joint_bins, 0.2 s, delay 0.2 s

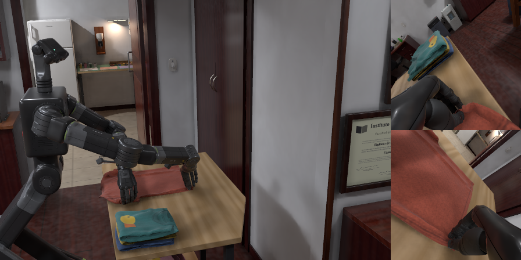R joints 69 22 -83 47 113 -57 -84, 588 -113 17, 14 1 -99, -2 100 1, 0, tips 14 38 126, 21 51 126, 4 50 127, -13 48 122, -28 51 109. L joints 55 5 -89 96 52 -55 1, 286 -178 17, 0 0 -100, -2 100 0, 0, tips 15 -34 124, 21 -50 125, 4 -48 126, -13 -48 122, -28 -50 110. Torso joints 311. Base. Camera 206 -1824 834, 23 93 -30, 97 -25 -3

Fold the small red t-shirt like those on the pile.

131 128 120 129 135 131 127 0 130 135 121 127 123 124 128 125 126 128 128 128 128 128 128 128 129 128 129 128 128 128 0 128 125 125 128 130 126 128 129 127 128 128 128 128 128 128 128 128 128 128
